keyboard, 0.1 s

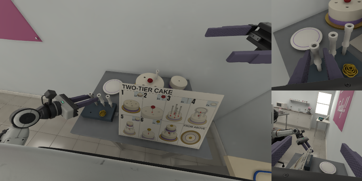R 241 112 266, -99 7 7, 7 -4 100, 128. L -247 435 301, 50 53 68, 80 0 -60, 33. Base. Camera 548, 0 77 63, 100 0 0

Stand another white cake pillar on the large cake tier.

L> x33
